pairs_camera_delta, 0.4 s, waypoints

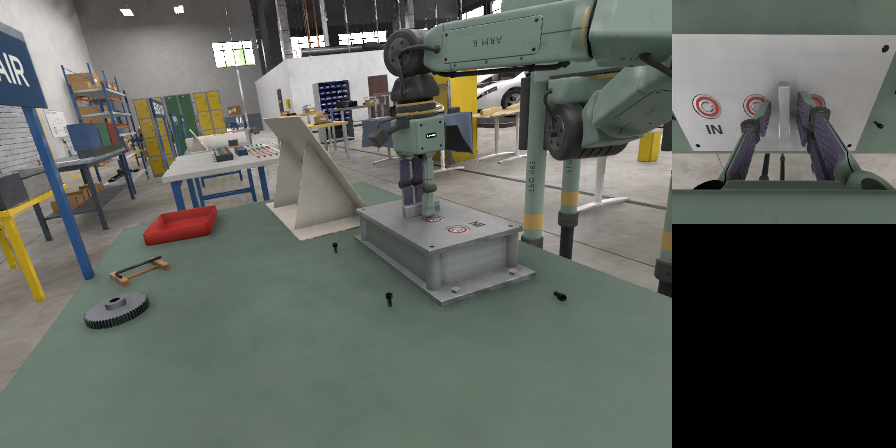R 150 -36 659, 12 94 31, -32 -25 91, 34. Base. Camera 1139, -12 -94 -30

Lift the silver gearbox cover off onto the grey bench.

position x=+0 y=+0 z=+0 grip=-34 | base forward=+0 left=+0 turn_left=+0.0
